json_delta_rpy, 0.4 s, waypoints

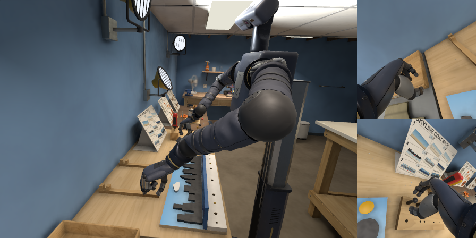R 367 -384 150, 2 -1 -100, 85 -52 2, 35, tips 15 22 124, 24 72 126, 6 72 125, -10 40 66, -22 39 59. L 443 318 183, 11 2 -99, -98 -18 -11, 19, tips 15 -23 124, 16 -70 125, 6 -43 74, -10 -40 66, -22 -39 60. Base. Camera 310 877 614, 8 -96 -27, -100 -9 4

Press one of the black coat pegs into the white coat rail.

{"right": {"position": {"x": 7.2, "y": -34.4, "z": -11.7}, "rotation": {"roll": 0.4, "pitch": 0.8, "yaw": 0.7}, "thumb": {"thumb_x": -0.1, "thumb_y": 0.5, "thumb_z": 0.2}, "index": {"index_x": 0.0, "index_y": -0.3, "index_z": 0.1}, "middle": {"middle_x": 0.0, "middle_y": 0.2, "middle_z": 0.1}, "ring": {"ring_x": 0.0, "ring_y": -0.2, "ring_z": -0.3}, "little": {"little_x": 0.2, "little_y": -0.2, "little_z": -0.4}}, "left": {"position": {"x": -0.6, "y": -0.3, "z": -0.1}, "thumb": {"thumb_x": 0.0, "thumb_y": 0.7, "thumb_z": 0.0}, "index": {"index_x": -0.1, "index_y": 0.1, "index_z": 0.0}, "middle": {"middle_x": -0.1, "middle_y": -0.1, "middle_z": 0.2}, "ring": {"ring_x": 0.0, "ring_y": -0.1, "ring_z": -0.4}, "little": {"little_x": 0.2, "little_y": 0.0, "little_z": 0.0}}, "base": {"forward": 0.1, "left": 0.0, "turn_left": 0.0}}
